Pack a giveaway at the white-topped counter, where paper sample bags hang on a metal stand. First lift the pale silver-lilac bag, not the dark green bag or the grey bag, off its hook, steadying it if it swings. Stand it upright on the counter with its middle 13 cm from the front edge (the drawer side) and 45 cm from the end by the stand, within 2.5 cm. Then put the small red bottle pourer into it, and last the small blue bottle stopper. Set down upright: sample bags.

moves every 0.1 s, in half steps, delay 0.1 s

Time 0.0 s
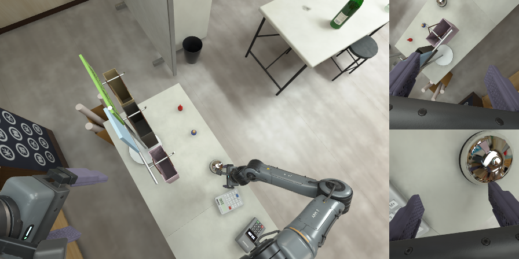C572 R562783267484599505501495600094e632669245 L461594244528596510461521410094e429570164

hold
R496492507502504508500 L508508496497496493500
R486480517504510519500 L521520490492490483500
R483472522505514528500 L528526487488486475500
R480472523506516531500 L529528486487484472500
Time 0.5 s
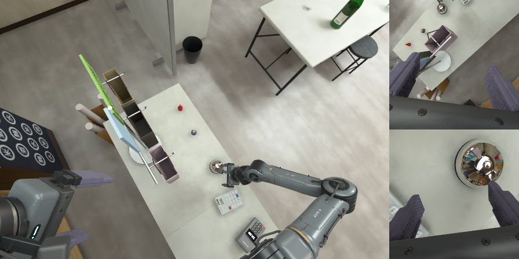C572 R561781269477597507505494600094e632665246 L463596243533594508465521408094e429569163

R480474523506514531500 L531528487489484473500
R480474523506514531500 L531526487488486475500
R481474521506516531500 L529526486486486474500e491496474
R481476521506516531500 L528526487487484472500e485496468
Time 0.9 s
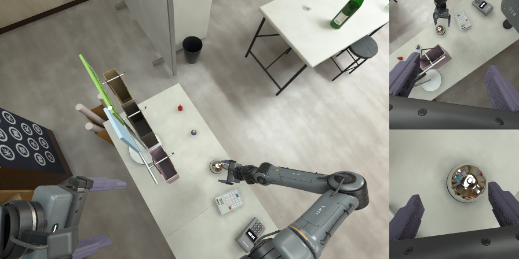C572 R556774275455588515519493598094e632654250 L471603240553585505482517403094e428568159

R480476523508514532500 L529526488489484473500e484500470
R479472527508514532500 L529526488488486475500e479506474
R477470528506516531500 L528526487488486475500e472508477
R474468531506516531500 L527526489489484473500e470510477
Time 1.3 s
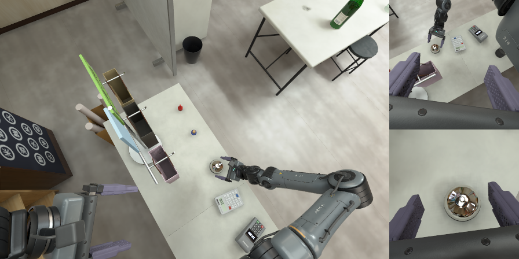C572 R551768280438574525532495595094e632651251 L477608237568573505496510401094e424568153

R475464534506514531500 L527526489489484473500e466514479
R473460540506514531500 L528524487488486475500e461518483
R477470530504512522500 L520518492491490482500e472514488
R489486512 L508508496e487506494
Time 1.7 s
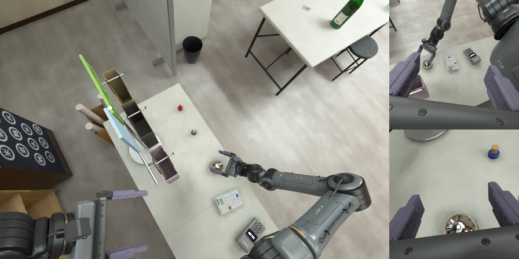C572 R545760287426558535543500590094e633654249 L483614235580559507509501400094e417571149

L503500499499498497500
R502500501502500501500
R500502500
hold
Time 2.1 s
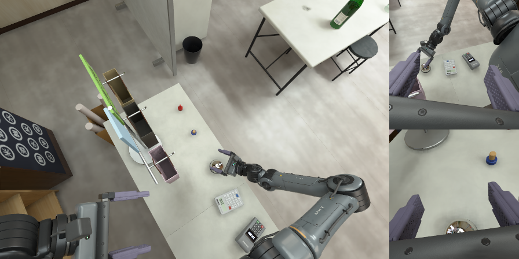C572 R545759288426556537544500590094e633655248 L484614235582557508510500401094e415572148

hold
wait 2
B499497502
B498492506
B497486511
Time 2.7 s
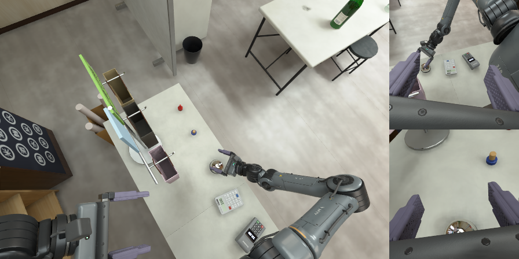C572 R545759288425556537544500590094e634656248 L484614235582557508510500401094e415572148

B495481515
B494476519
L500502500 B493471523
B492465527
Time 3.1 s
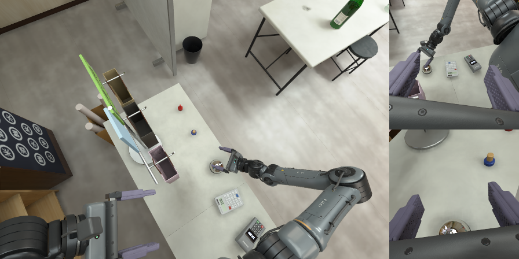C572 R546759291424556534541500591094e637656256 L488614236581557511514500401094e424572146

B491461531
B490457534
B490453538
B489449540
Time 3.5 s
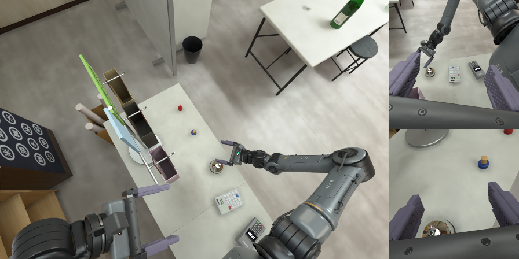C572 R551759301421556526531500595094e644656273 L498615239580557520524500403094e441572144

B488445543
B487441546
B487438549
B487436550
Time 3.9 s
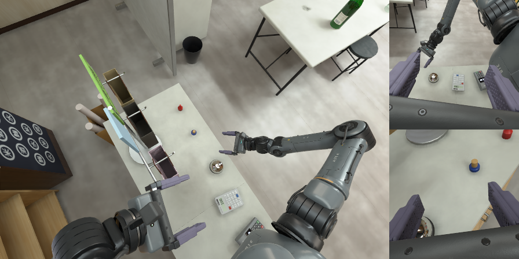C572 R555759313418556515518500598094e651656298 L510615245577557530537500407094e467572144

B487434552
B486432554
B486430555
B485429555
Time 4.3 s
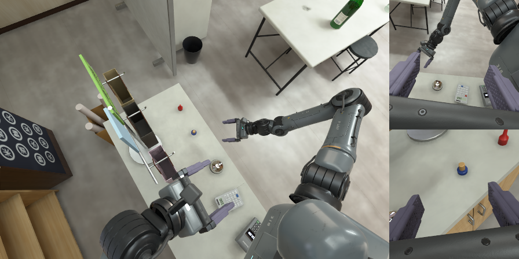C572 R557759329417556502503500600094e655656329 L524615255571557542551500414094e498572148

B485429556
B485429556
B486428556
B486429556
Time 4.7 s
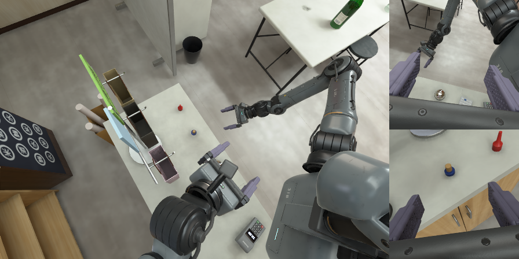C572 R557759346418556488485500599094e653656363 L538615267563557553565500424094e530572157

B486430555
B486432554
B486434552
B487436550
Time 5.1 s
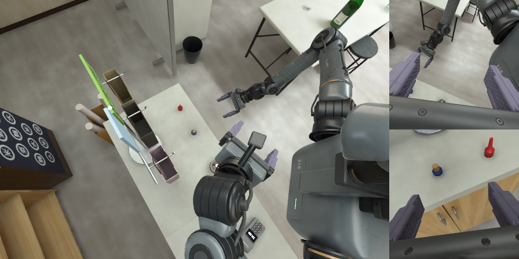C572 R554759363421556474469500595094e646656396 L548615282553557563577500436094e559572172

B487438549
B487441547
B488444544
B489448541
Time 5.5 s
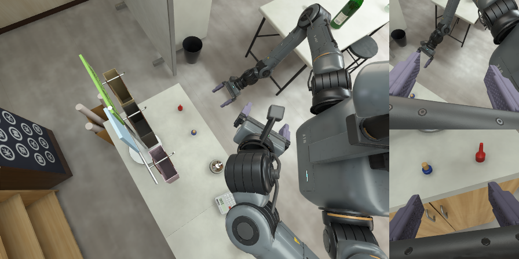C572 R549759377426556463455500589094e635656424 L556615296542557570586500448094e583572189

B490452537
B490456534
B491461531
B492466528
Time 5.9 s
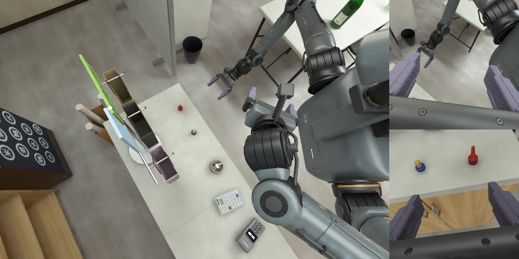C572 R544759388431556454445500583094e624656444 L560615309534557575591500459094e600572205

B493470524
B494475520
B495480515
B496486511
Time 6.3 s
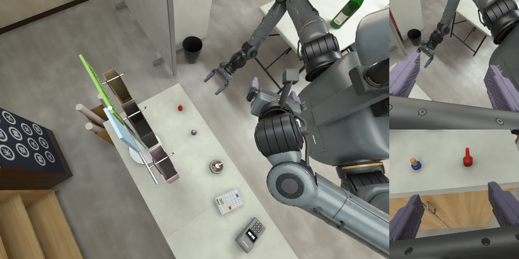C572 R540759394434556449439500579094e615656456 L561615316529557577594500465094e609572216

B498491507
hold
hold
hold
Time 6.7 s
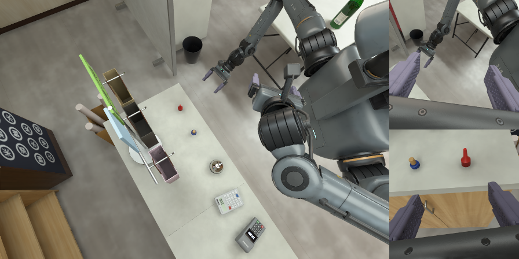C572 R538759397436556447437500577094e612656460 L562615319526557578595500468094e612572220

hold
hold
L478526468500490500488e508512470
L457552435502480501500e514528440
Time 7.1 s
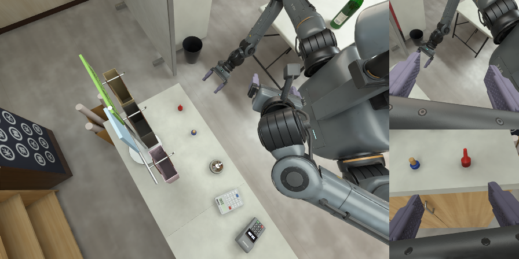C572 R538759396436556448437500577094e612656460 L562615319526557578595500468094e612572220

L450562423503476499500e515536431
L448562427500476500500e510540435
L446564430500476500500e505544438
L445566432500476500500e503548442
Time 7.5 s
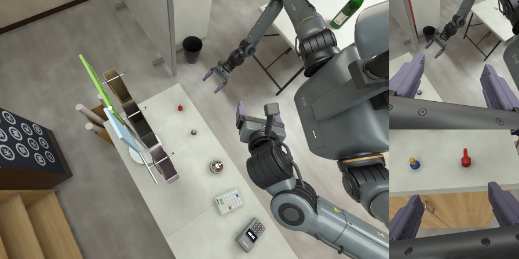C572 R539759396436556447437500577094e612655460 L552627303513556582599500484082e614580206

L442568432500476500500e498552446
L441566434502476501500e496556449
L440568435502476501500e494560452
L440568435500476500500e491564456
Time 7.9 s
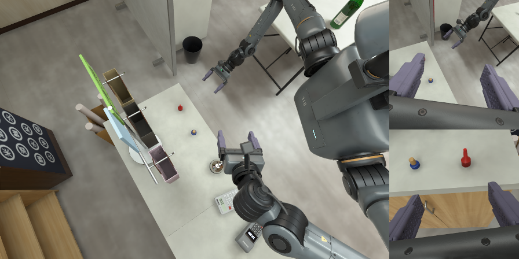C572 R538759396436556447437500577094e612656460 L539642288498555584600500502082e614592194

L439568437499474502500e491564460
L438570439500474500500e487566465
L438572442500476500500e484568470
L437572443502476501500e483570474
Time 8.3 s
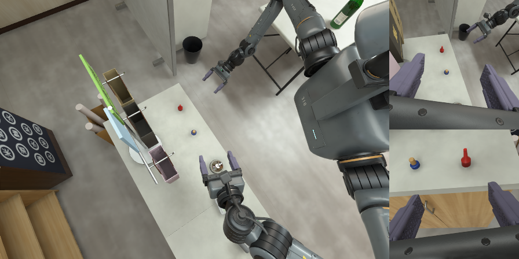C572 R539759396436556448437500577094e612656460 L526657274483555582598500521082e612606185

L437572443502476501500e485568480
L436574445500476500500e485568483
L434572448500476500500e481564489
L433574453502476501500
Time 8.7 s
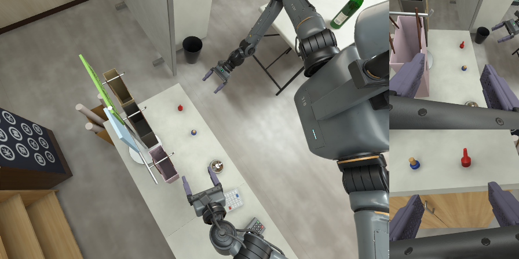C572 R539759396436556448437500577094e612656460 L512674261468554578593500537082e608621180

L434574465502476501500
L441568480500478500500
L462540492500486500500
L487512498
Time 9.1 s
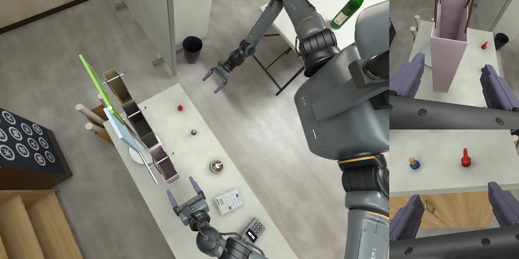C572 R538759396436556448437500577094e612656460 L498690253455553572585500553082e601631181

hold
hold
L488514525500500500496
L473528547
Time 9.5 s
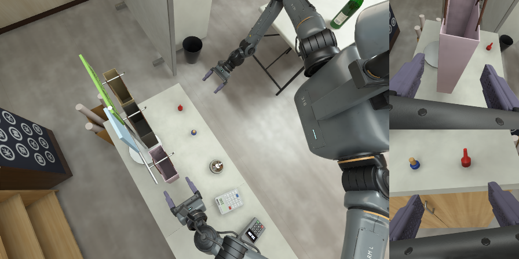C572 R538759396436556448437500577094e612656460 L497691253454553571584500555082e600631181

L469534554
L472532549501500503500
L477530542
L479524534
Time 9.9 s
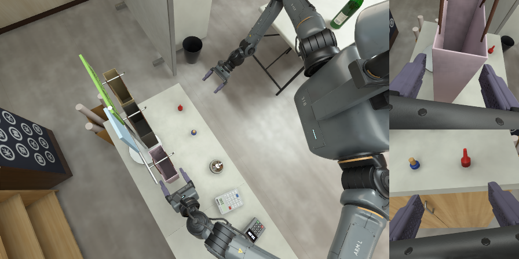C572 R538759396436556448437500577094e612656460 L491698263454553571584500554078e591634187

L487512520
L496504507
hold
L501500498500500500474
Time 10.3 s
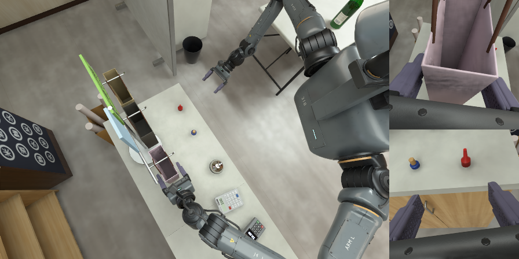C572 R538759396436556448437500577094e612656460 L487701268453553571584501555078e587636190

hold
L500500500
hold
hold
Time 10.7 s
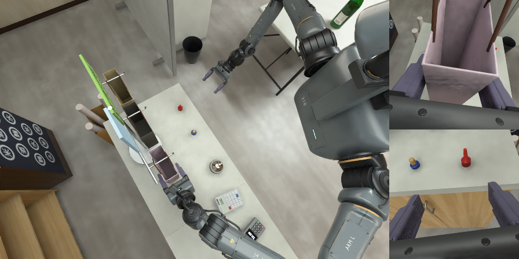C572 R539759396436556447437500577094e612656460 L488701268453553571584501555062e587636190

hold
hold
L500500500500500500497
hold
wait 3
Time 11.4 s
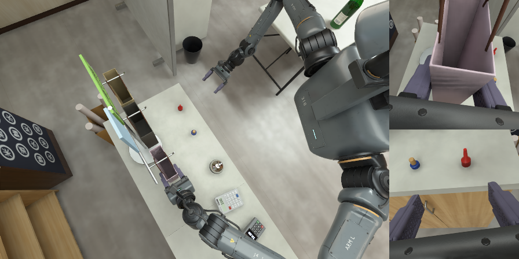C572 R539759396436556447437500577094e612656460 L488701268453553571584501555052e587636190

hold
L500476500
L503456502
L518458510
L536476522e517480490
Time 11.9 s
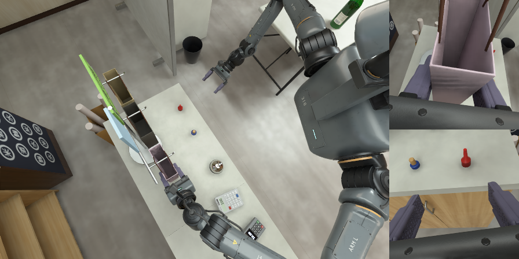C572 R538759396436556447437500577094e612656460 L488695268453553571584501555052e588634190

L553488533e522484486
L563494540e523492484
L569500544e523496484
L568502546
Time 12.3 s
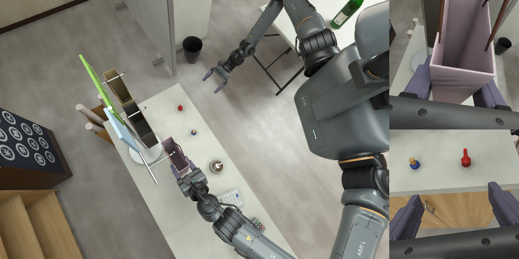C572 R539759396436556447437500577094e612656460 L500693276453553571584501555052e592631187

L567516547501502498500
L564530548
L562544551
L561550553
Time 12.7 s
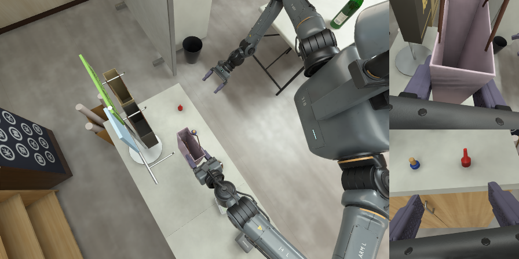C572 R538759396436556447437500577094e612656460 L513696285454553571584500554052e595633185

L561554556e477522513
L561556553
L551558546501500498500
L540564534
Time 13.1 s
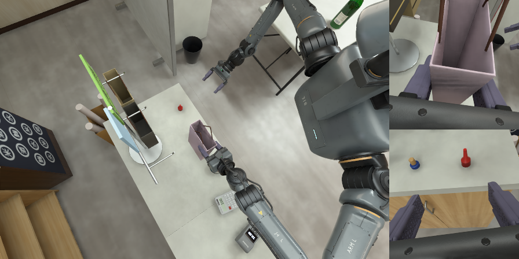C572 R538759396436556448437500577094e613656460 L528710299454553571584500554052e590638187

L521572519
L507578504
L500580500e493558510
L500576500e499560509
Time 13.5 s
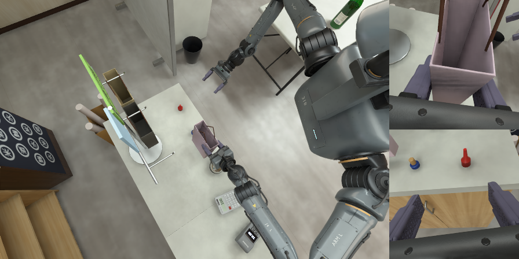C572 R538759396436556448437500577094e613656460 L532726302454553572584499554052e586649190

L500546500
hold
hold
L500500500
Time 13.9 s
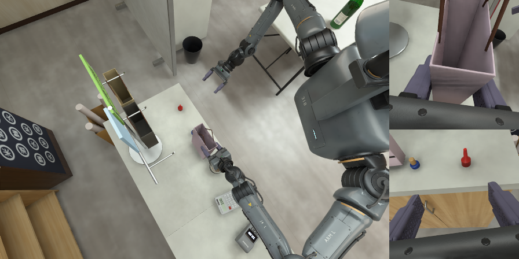C572 R539759396436556447437500577094e612656460 L532734302454553572584499554052e586657192

L500502500
L500508500
L500514500
L500518500
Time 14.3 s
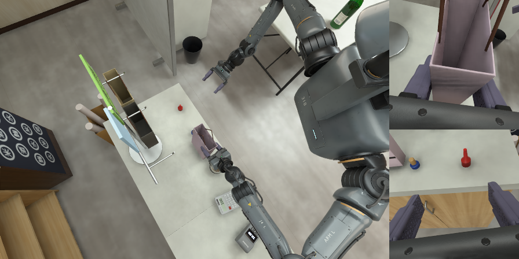C572 R538759396436556447437500577094e612656460 L532735302454553572584499554052e586658192

L500518500500500500527
L499510502
L500506500
hold
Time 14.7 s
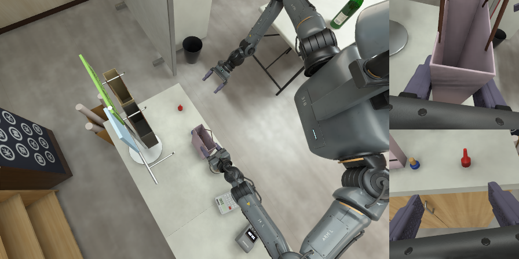C572 R538759396436556448437500577094e612656460 L531737303454553572584499554053e586659193

hold
hold
L500500500
hold
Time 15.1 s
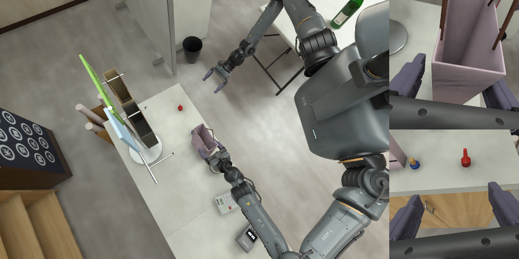C572 R538759396436556448437500577094e612656460 L531738302454553572584499554079e586660193

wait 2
R467514480500508500460 L515496474
R432528461501518498460 L531492451
R420532446499520497460 L538490436e565498450
R419528453501520498500 L536490440500500500514e568496452
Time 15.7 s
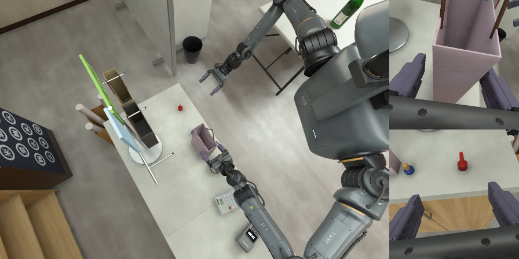C572 R531762392433556452442500581094e618667458 L535737297454553572584499554079e590659188

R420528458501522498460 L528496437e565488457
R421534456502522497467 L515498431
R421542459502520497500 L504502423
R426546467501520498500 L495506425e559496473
